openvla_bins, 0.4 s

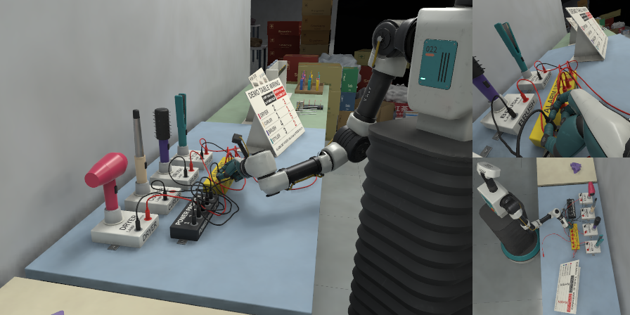R -61 64 1356, -78 49 38, 23 -35 91, 1, tips 20 34 107, 21 56 108, 7 45 63, -10 43 56, -22 42 51. Base. Camera 1379, 0 -94 -34

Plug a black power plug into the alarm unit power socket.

128 128 128 128 128 128 0 129 133 125 129 124 125 128 128 128 128 128 128 128 128 128 128 128 128
